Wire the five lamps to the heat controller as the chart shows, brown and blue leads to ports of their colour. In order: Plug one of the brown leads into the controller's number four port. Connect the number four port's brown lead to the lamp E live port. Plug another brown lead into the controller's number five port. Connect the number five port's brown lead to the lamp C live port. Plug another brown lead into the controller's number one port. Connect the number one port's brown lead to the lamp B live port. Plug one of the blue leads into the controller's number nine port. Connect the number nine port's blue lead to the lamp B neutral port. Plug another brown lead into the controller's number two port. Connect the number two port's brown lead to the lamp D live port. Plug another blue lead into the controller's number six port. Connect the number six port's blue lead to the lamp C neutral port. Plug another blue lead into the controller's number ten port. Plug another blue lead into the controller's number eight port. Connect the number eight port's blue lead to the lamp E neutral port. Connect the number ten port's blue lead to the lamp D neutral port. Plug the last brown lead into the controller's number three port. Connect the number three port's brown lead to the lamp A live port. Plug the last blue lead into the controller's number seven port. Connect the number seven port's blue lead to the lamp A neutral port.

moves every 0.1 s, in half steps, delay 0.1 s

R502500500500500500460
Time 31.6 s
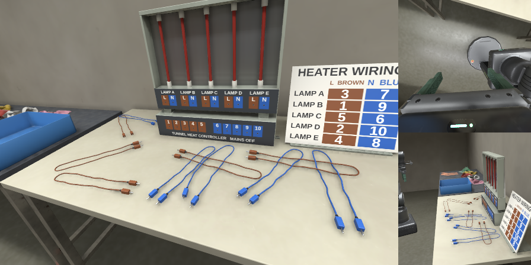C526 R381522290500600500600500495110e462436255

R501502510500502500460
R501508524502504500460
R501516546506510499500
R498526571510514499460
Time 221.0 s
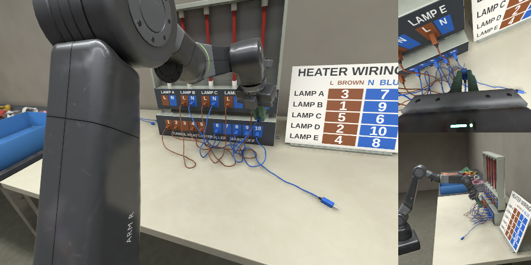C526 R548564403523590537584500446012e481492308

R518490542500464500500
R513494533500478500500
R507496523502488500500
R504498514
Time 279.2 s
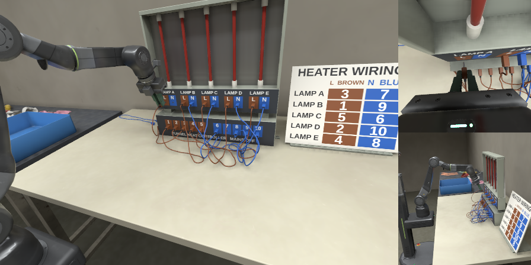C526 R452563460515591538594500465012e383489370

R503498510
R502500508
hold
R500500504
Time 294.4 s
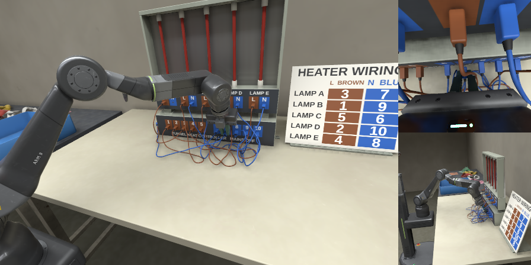C526 R519591428515590541594501465012e427514370

R507498523
R506498522
hold
hold
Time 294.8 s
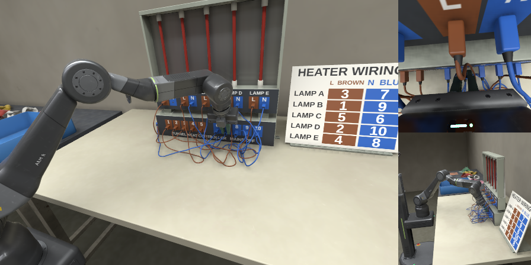C526 R520591430514590542594501465012e428516371

R505498515505498496500
R505500515508496494500
R503500516510500493500
R504500518508504494500
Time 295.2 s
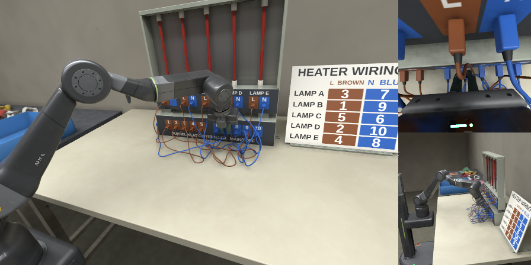C526 R520591430514589543594501467012e428516371

R502500519501504497500
R502498519492504502500
R503496521488500503500
R505496520488498503500
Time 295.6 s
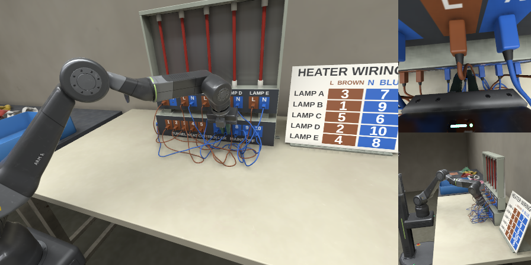C526 R520590430515590540593501464012e428517372

R505498520499498498500
R505500520508498494500
R505498520505500493500
hold
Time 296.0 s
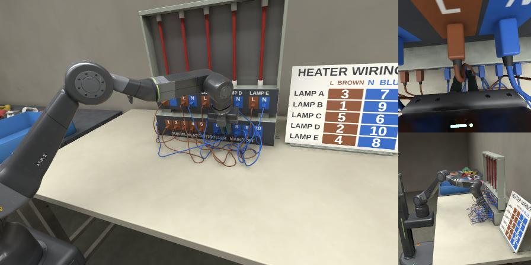C526 R520591430513591540594501465012e428517372

hold
R500498509
R498498501501500497500
R497498499
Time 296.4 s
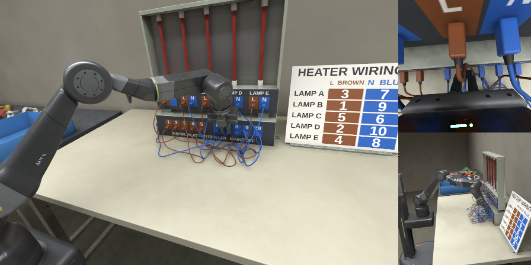C526 R520591430514590540594501465012e428516372

hold
hold
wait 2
R501498511
R504498518502500499500
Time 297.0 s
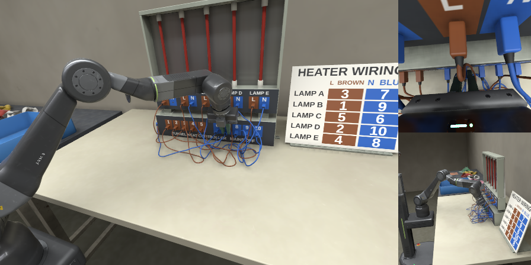C526 R520591430515590541594500465012e428515371

R505498520
R504498518503500496500
hold
hold
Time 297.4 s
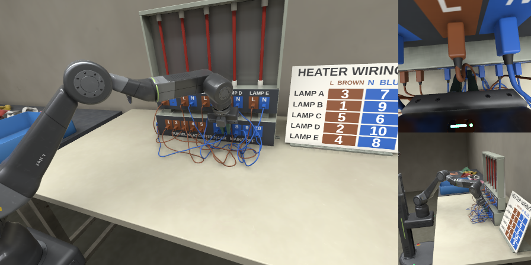C526 R520591430514590540594501465012e428517372

R501498506501500497500
R499498498499500498500
R496498497
hold
hold
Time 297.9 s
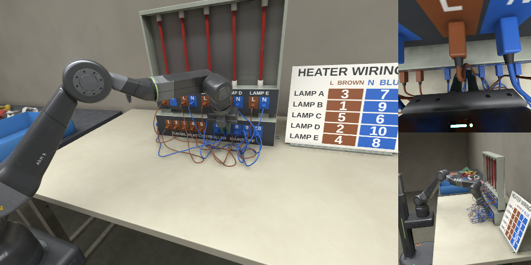C526 R520591430515590540594501465012e428515371

hold
hold
R497498499497498499515
hold
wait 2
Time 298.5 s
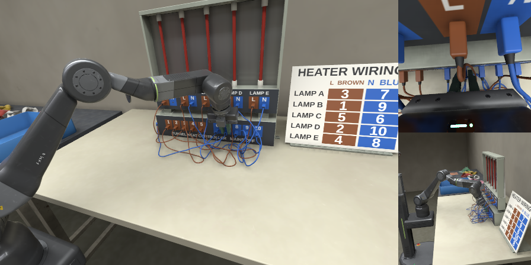C526 R520591430515590540594500466025e428515371

hold
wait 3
R495490494
R491482482
R484470468
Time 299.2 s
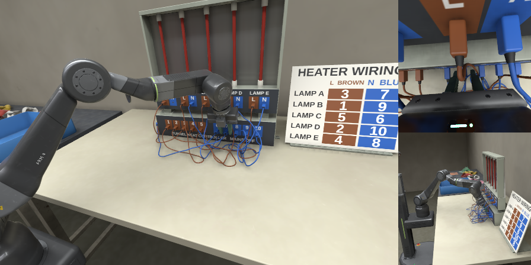C526 R520590429514591540594500466027e427515371

R474460455500502500512
R458448449
R444440447
R427438455
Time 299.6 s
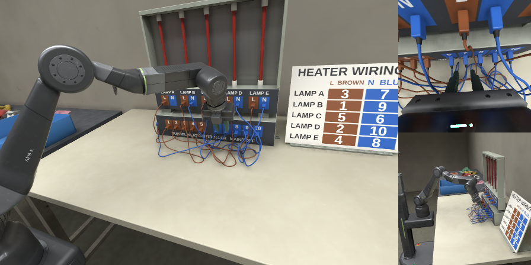C526 R515582420515590540594500465027e421505365

R414442468
R403456491
R397472512
R390488531498502501500
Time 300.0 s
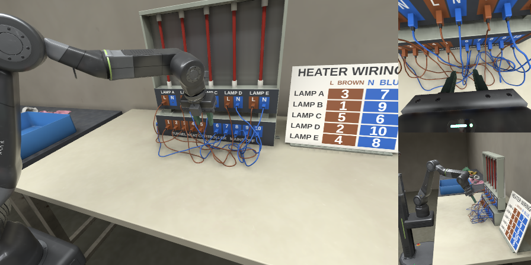C526 R494570414515590540594500465039e400489355

R387498541
R387502546
R388502548501500502500
R386502548
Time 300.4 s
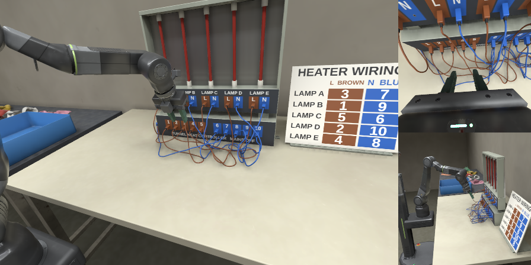C526 R472569422516591539593499464039e388484354

R387502546
R387502546500502500500
R388502548
R386504548
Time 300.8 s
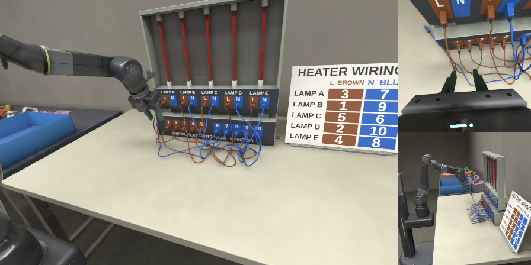C526 R447570433516591539593500463039e375481351

R388504548
R395502549
R405502552501500502500
R436506564
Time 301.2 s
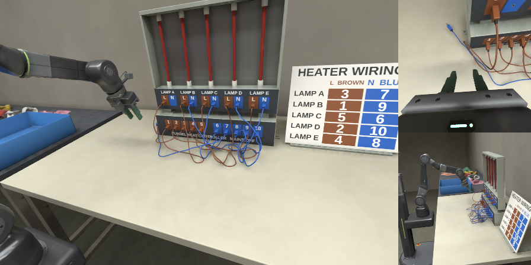C526 R420571446516591539593500463039e366479352

R470506577
R508506590
R536508598500502500500
R552508604
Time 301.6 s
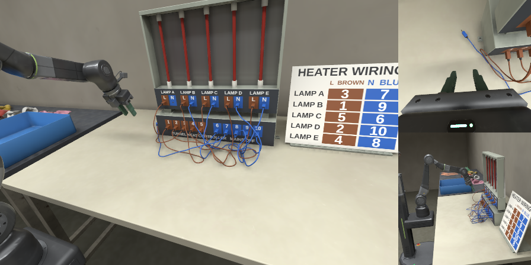C526 R415572461516591539593500462039e367483362

R556508602
R551514591503500501500
R544520577
R531522554
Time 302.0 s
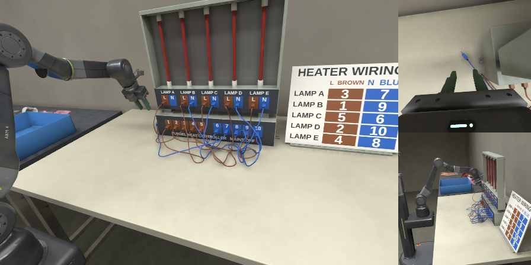C526 R426575484516591538592500461039e375494383

R517524532
R509520514
R504516503
R499510498
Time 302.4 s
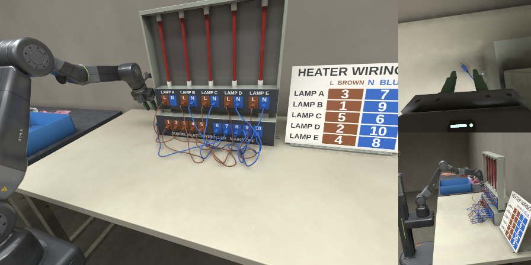C526 R431581493516591539592500462039e379501392

R498506496
hold
hold
hold
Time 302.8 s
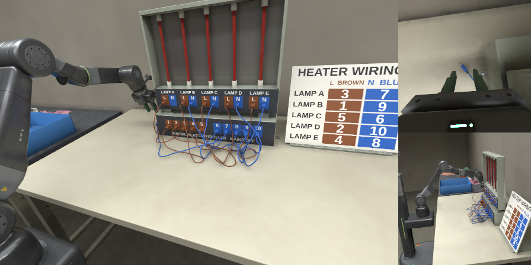C526 R431583492516591539592500462039e379501392

hold
R501514502
R500530504
R501552506
R500566509
R501566511
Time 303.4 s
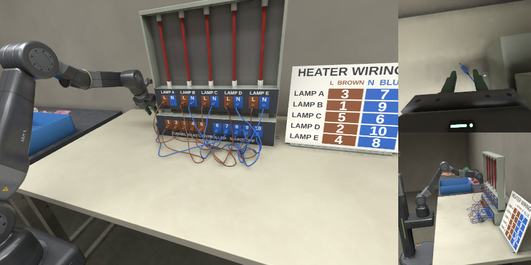C526 R431592494516591539592500461039e380505396

R502552508
R502534504
R500518500
R499506498
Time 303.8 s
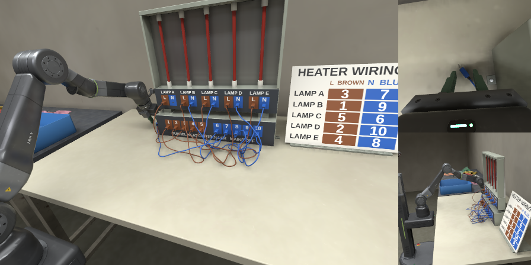C526 R432602496516591539592500462039e381508400

hold
hold
R500498500500500500461
hold
hold
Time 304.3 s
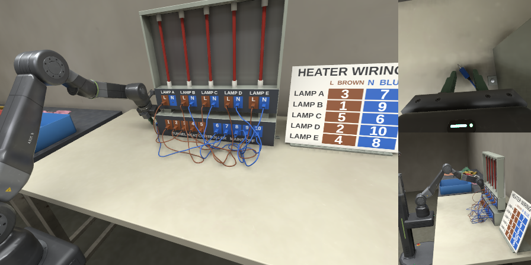C526 R432603496516591539592500461039e381509400

hold
hold
hold
hold
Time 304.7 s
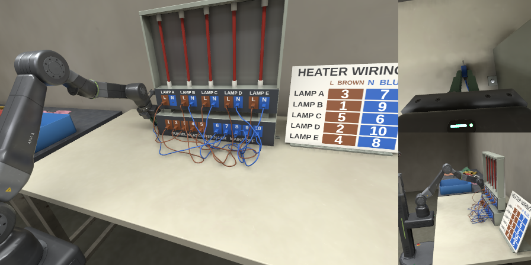C526 R432603496516591539592500462012e381509400

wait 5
R501498497
hold
hold
hold
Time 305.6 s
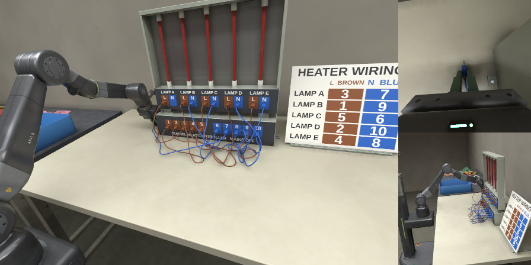C526 R432603496516591539592500462012e381509400

R499488498
R499474498
R499456498
R499442498
R497430495
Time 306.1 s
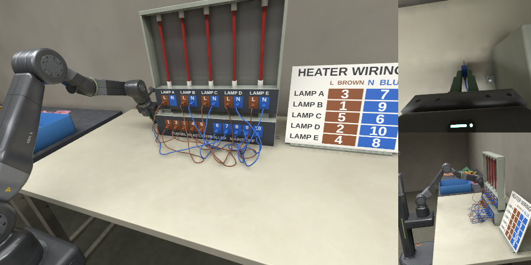C526 R432596496516591539592500462012e381506397

R494424487
R485430469
R476442450
R463454427502498499500
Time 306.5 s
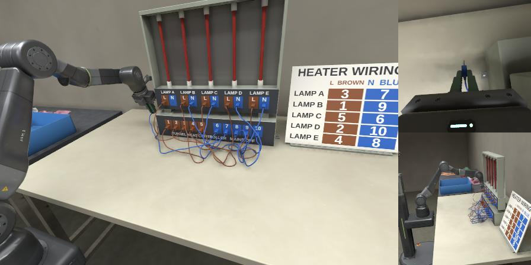C526 R429581491516591539592500462012e377498388

R452464410
R447470399
R448474396
R453474398
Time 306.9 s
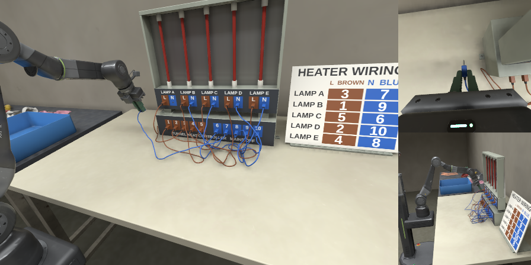C526 R420574474516590541593500462012e371488373

R466474401498498501500
R492474410
R524472422
R559470434500500500500
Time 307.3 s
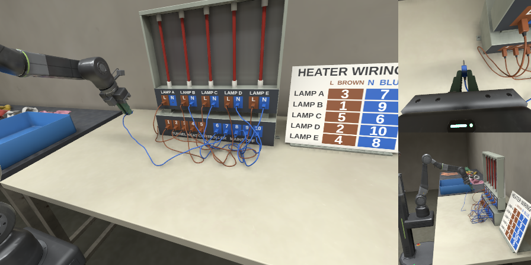C526 R414568452516590541593500463012e365480353

R584470444
R598472450500498500500
R602474458
R599486475
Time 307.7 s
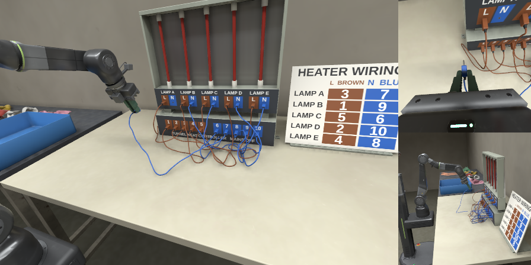C526 R434561438515590541593501465012e369479347

R590498494499500498500
R576510519
R559516536
R540514541
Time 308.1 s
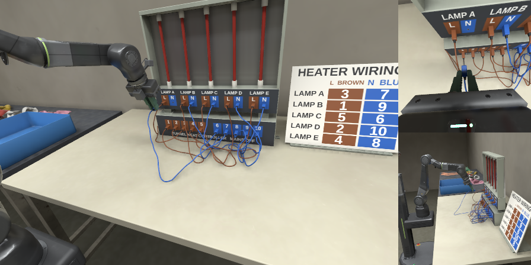C526 R451561438515590541594501465012e377481353

R523508533
R511502523
R505498515502500499500
R502498508
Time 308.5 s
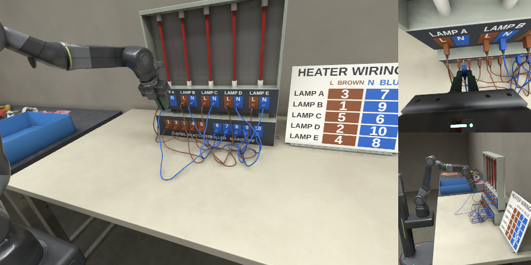C526 R458563446515590541594500465012e383485361

hold
R498498501
hold
hold
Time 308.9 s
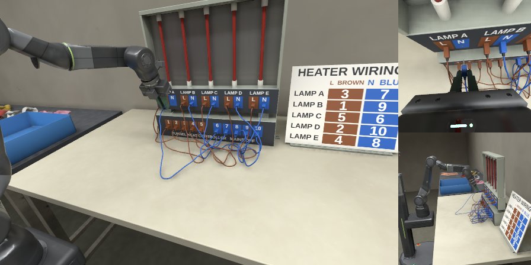C526 R458563447515590541594500465012e383485362

hold
hold
R506498517
R512498534
R510500535
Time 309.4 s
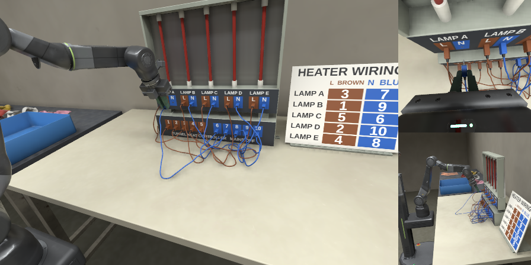C526 R459563449515590541594500465012e384486363

R509498527
R506498522
R506496517502498499500
R505498515
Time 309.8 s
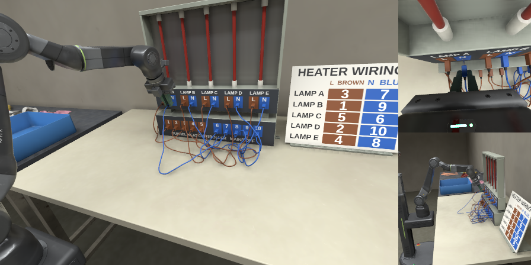C526 R461563455515590541594500465012e387489368

R507498519
R506498522
R507498523
R507498519
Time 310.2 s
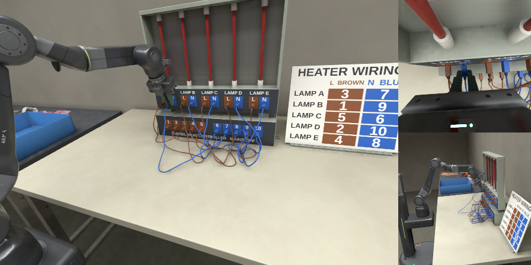C526 R462563458514590540594500466012e389491371

R505498515
hold
hold
R501498506503502496500
R499498498501502497500
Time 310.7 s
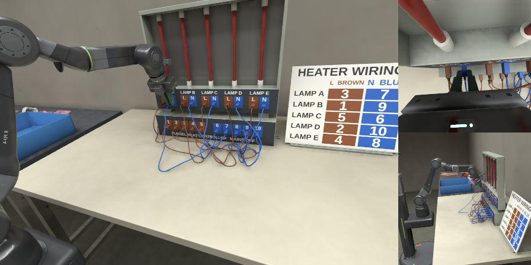C526 R462563459514591540594500465012e389491372

hold
R499498498
hold
hold
hold
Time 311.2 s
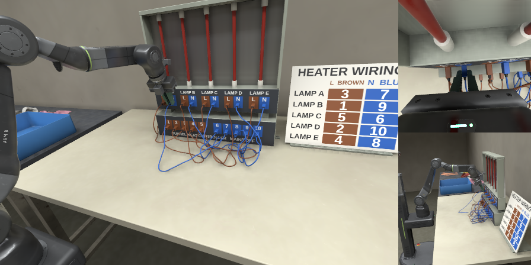C526 R462563459515591540594500465012e389491371

R499498498500500500515
hold
hold
hold
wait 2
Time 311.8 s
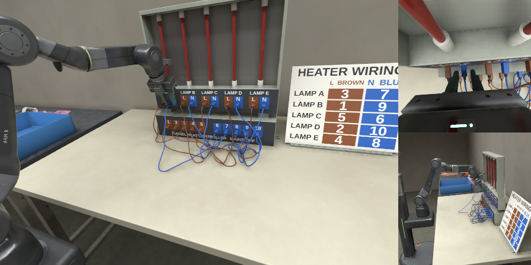C526 R462563458515591540594500465027e389491371

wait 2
R496492491
R492486484
R487476469502500499500
R487468455504500498500
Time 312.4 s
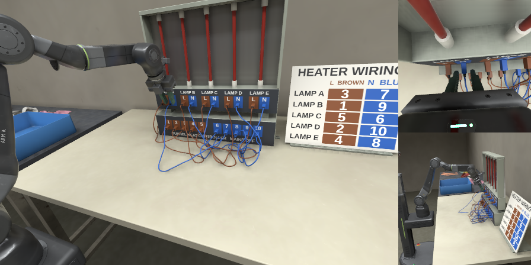C526 R461561456515591540594500465027e388490370

R492460437508502498500
R498460423512504497533
R506458411514504493500
R514460404518506491500
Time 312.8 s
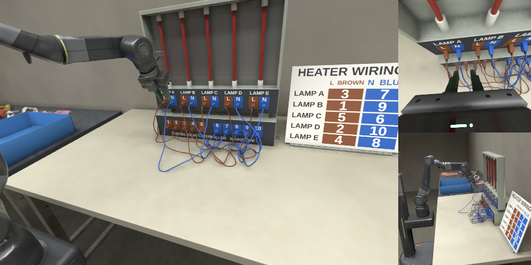C526 R461553441518587546593500463027e382483357

R520462399522506491500
R523462400522506491500
R521466410520506490500
R516472423516506492500
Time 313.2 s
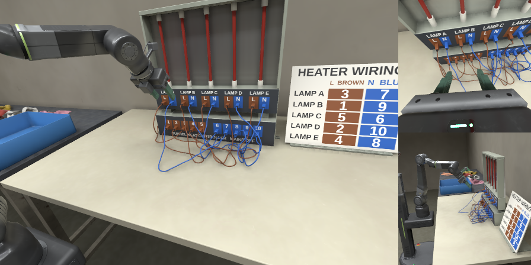C526 R465545419526577559591500459060e373478340

R512480446511504495500
R507486468507502497500
R502494486
hold
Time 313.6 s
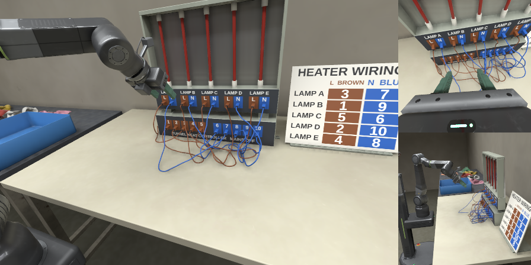C526 R468541409530570564590501457060e367477333

hold
hold
hold
hold
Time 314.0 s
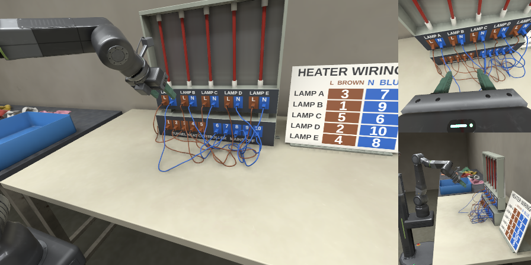C526 R468541409530571564590500457060e367477333

R498500501
hold
hold
hold
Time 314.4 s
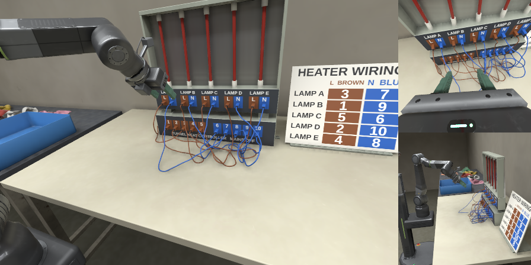C526 R468541409530571564590500457060e367477333

done
